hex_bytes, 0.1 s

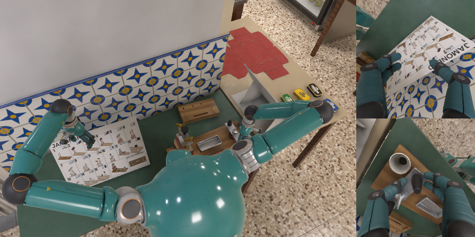R 331 1241 734, -1 100 0, -35 0 -94, 34, tips 0 -26 145, 12 24 146, -12 25 147. L -422 994 576, 0 100 0, -95 0 32, 59, tips 0 39 145, 12 -38 147, -12 -38 147. Base. Camera 1336, -1 82 57, 100 1 0

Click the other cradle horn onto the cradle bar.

7F6811771800800800BB7800800800800800800800800800800800800800800800871800800800800800800800800800800800800
